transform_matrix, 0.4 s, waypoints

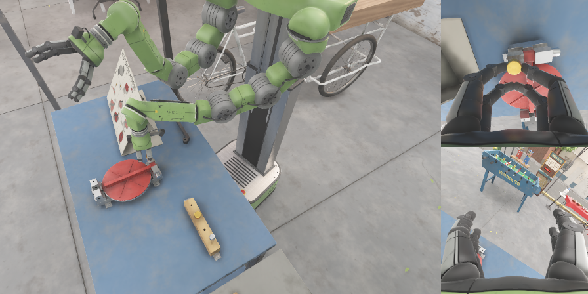R 755 -156 1317, 93 -3 -36, 15 -88 46, 126, tips 18 -74 147, 18 74 147, -18 74 147, -18 -74 147. L 618 -77 900, 7 -3 -100, 43 90 0, 18, tips 19 16 146, 18 -18 146, -18 -5 142, -18 5 142. Base. Camera 857 557 1768, -45 -41 -79, -71 70 4
right matrix: 0.326 0.147 0.934 0.755 0.479 -0.877 -0.029 -0.156 0.815 0.457 -0.356 1.317; gripper: 0.126; thumb: 0.018 -0.074 0.147; index: 0.018 0.074 0.147; middle: -0.018 0.074 0.147; ring: -0.018 -0.074 0.147
left matrix: -0.902 0.427 0.069 0.618 0.426 0.904 -0.035 -0.077 -0.077 -0.002 -0.997 0.900; gripper: 0.018; thumb: 0.019 0.016 0.146; index: 0.018 -0.018 0.146; middle: -0.018 -0.005 0.142; ring: -0.018 0.005 0.142
base: 0.000 0.000 0.000

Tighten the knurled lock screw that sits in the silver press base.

right matrix: 0.325 0.147 0.934 0.754 0.479 -0.877 -0.029 -0.156 0.815 0.457 -0.356 1.318
left matrix: -0.170 0.985 0.013 0.604 0.983 0.170 -0.076 -0.089 -0.077 0.000 -0.997 0.900; gripper: 0.004; thumb: 0.019 -0.010 0.132; index: 0.018 0.022 0.123; middle: -0.018 0.020 0.126; ring: -0.018 -0.020 0.126
